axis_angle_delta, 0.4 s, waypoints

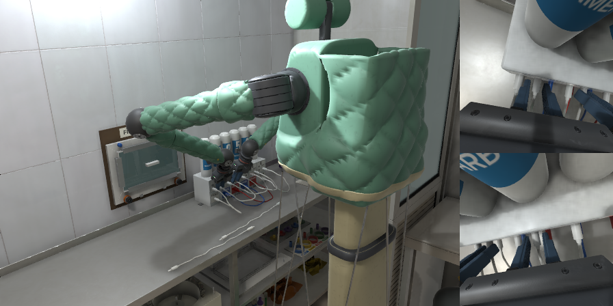R 705 -105 107, 39 20 -90, 9 -98 -18, 24. L 693 7 106, 43 -13 -89, 8 -98 18, 24. Base. Camera -764 1078 880, 75 -59 -31, -63 -78 -4

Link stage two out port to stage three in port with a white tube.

right position: -0.1 -0.1 0.6
left position: -0.1 0.1 0.6; rotation: 0.08 1.00 -0.01 0.3
base: 0.0 0.0 0.0
